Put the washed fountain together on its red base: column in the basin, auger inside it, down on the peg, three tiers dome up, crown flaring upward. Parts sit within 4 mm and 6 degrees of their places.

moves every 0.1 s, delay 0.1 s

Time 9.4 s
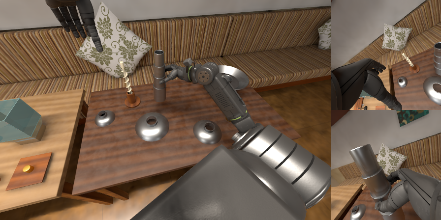C550 R498589372412547491490500599047t512509605i519569605m505569605r491535547l482535543e581608303 L458534331500600500557499418081t513510603i518411604m503410605r489410602l476412586e437489243

R559478530500519499500
R560481529500520500500
R561484528500520500500
R562488526500521500500
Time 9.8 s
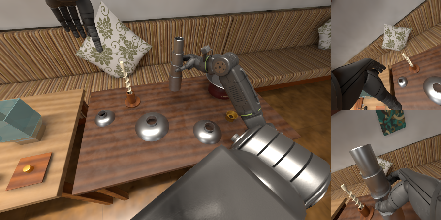C550 R520581384413548512514500599047t512509605i519569605m505569605r491535547l482535543e586604302 L458534331500600500557499418081t513510603i518411604m503410605r489410602l476412586e437489243

R563492526500521500500
R563498525500522499500
R564503524500522499500
R564508523500522499500
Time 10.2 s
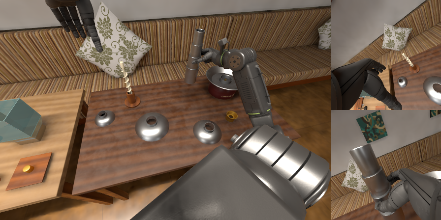C550 R538579392417548530534500594047t512509605i519569605m505569605r491535547l482535543e588604300 L458534331500600500557499418081t513510603i518411604m503410605r489410602l476412586e437489243

R563511523500522500500
R563514523500521500500
R562516523500520499500e501501498
R562517523500518499500t502525495r500501500e502498501
